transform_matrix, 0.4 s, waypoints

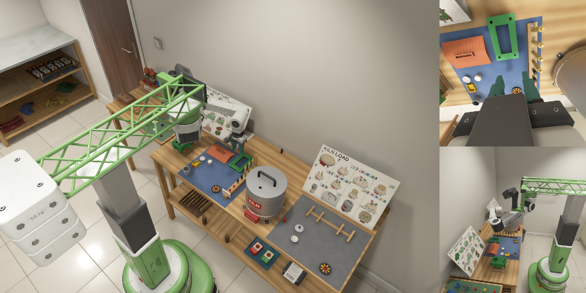R 637 -56 994, 0 0 -100, 4 -100 0, 41. Base. Camera -358 -868 2305, 51 49 -71, 66 -75 -4
matrix: 0.999 0.040 -0.004 0.637 0.040 -0.999 0.000 -0.056 -0.004 0.000 -1.000 0.994; gripper: 0.041
base: 0.000 0.000 0.000

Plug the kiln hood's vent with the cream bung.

matrix: 0.880 0.475 -0.004 0.598 0.475 -0.880 -0.001 0.040 -0.004 -0.001 -1.000 0.948
